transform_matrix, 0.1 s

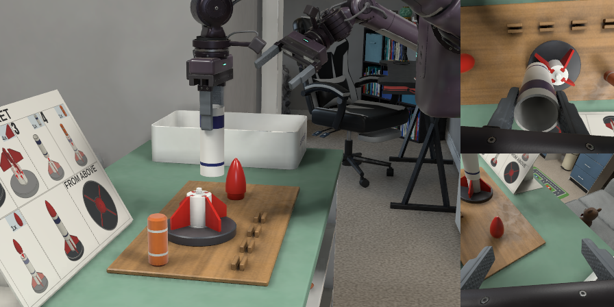R 442 -268 263, 64 57 -52, 76 -57 32, 110. L 517 121 218, 0 0 -100, 15 99 0, 45. Camera 262 1340 459, 17 -96 -24, -98 -18 0
right matrix: 0.115 0.758 0.642 0.442 0.596 -0.570 0.566 -0.268 0.795 0.318 -0.517 0.263; gripper: 0.110
left matrix: -0.989 0.147 0.000 0.517 0.147 0.989 -0.005 0.121 -0.001 -0.005 -1.000 0.218; gripper: 0.045

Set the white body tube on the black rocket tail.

right matrix: 0.116 0.758 0.642 0.443 0.596 -0.570 0.566 -0.268 0.795 0.317 -0.518 0.263
left matrix: -0.999 -0.033 -0.001 0.532 -0.033 0.999 -0.003 0.157 0.001 -0.003 -1.000 0.216; gripper: 0.035
